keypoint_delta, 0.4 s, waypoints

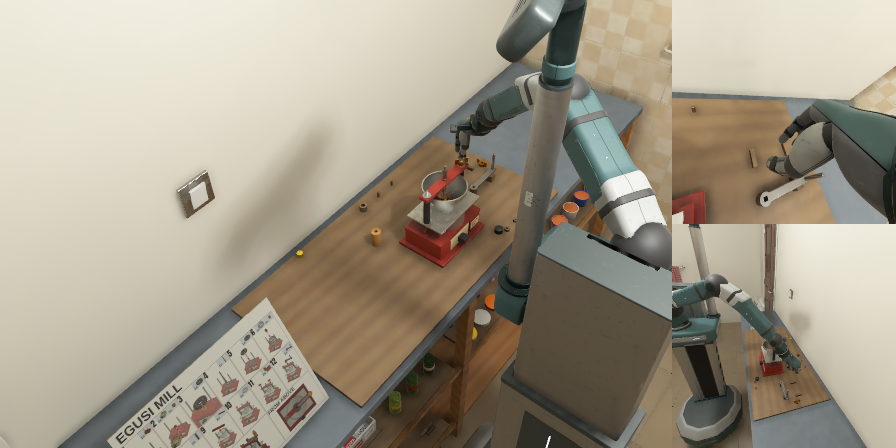R 255 1237 1484, -19 98 -8, -5 7 100, 16, tips 15 25 124, 15 68 125, 6 43 75. Base. Camera 1378, -6 71 70, 100 8 0

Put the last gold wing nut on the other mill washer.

R597545582492500505504500513t500500500i501500500m500500500 B500500500
